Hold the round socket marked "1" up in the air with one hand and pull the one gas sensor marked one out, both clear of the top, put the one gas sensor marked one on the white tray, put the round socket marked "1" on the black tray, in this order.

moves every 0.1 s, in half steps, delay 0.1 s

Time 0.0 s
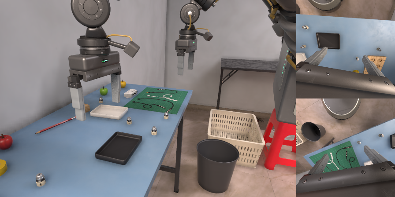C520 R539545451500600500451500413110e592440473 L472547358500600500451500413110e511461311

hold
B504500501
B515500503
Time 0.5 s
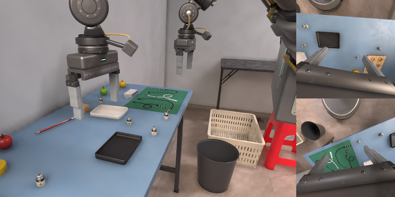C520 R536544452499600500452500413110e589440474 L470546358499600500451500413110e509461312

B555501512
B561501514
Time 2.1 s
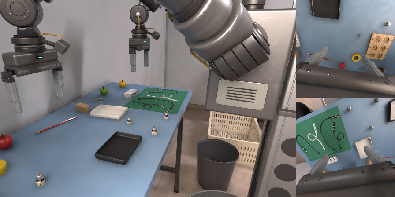C520 R492545466500600500457500410110e543440492 L432547369500600500457500410110e474461325

hold
hold
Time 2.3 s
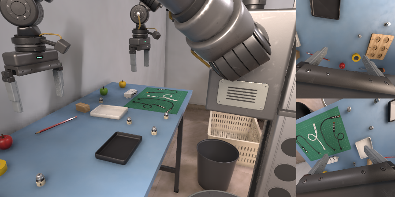C520 R492545466500600500457500410110e543440492 L432547369500600500457500410110e474461325

R508506494500510500500
R519514488500520500500
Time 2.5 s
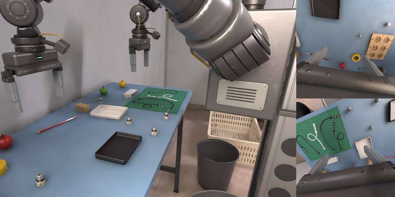C520 R492545466500600500457500410110e543440492 L432547369500600500457500410110e474461325

R528522479500530500500
R531528476500536500500
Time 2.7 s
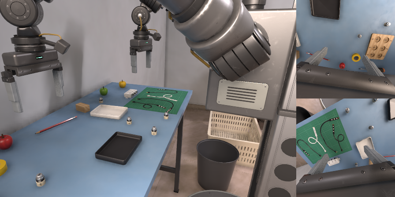C520 R494547465500600500450500414110e543441493 L432547369500600500457500410110e474461325

R535530474500542500500
R536532473500542500500
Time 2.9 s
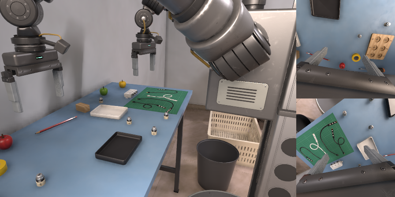C520 R497549462500600500439500421110e542441493 L432547369500600500457500410110e474461325

R538530473500542500500
R538532471500542500500
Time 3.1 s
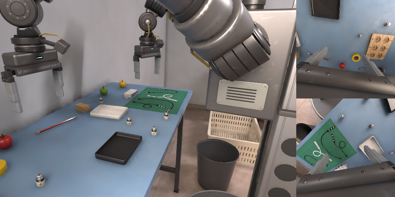C520 R501553460500600500428500430110e541442493 L432547369500600500457500410110e474461325

R536530473500542500500e487510490
R536532473500542500500e486510487
